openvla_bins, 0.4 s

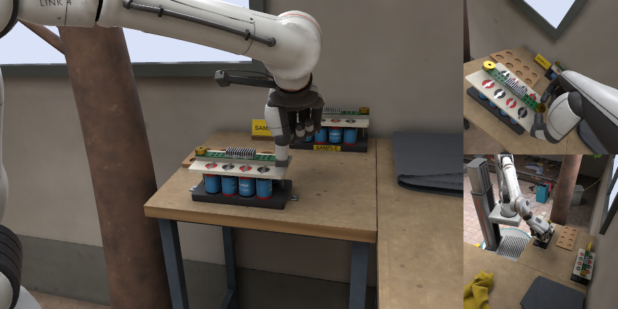R 105 8 845, 6 90 43, 16 -44 88, 16, tips 24 40 155, 25 93 157, 9 61 105, -14 57 93, -31 55 84. Base. Camera 438, -7 -92 -39

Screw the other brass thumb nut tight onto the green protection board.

128 128 128 129 141 134 16 128 129 128 128 123 128 128 128 128 128 128 128 128 128 128 128 128 128
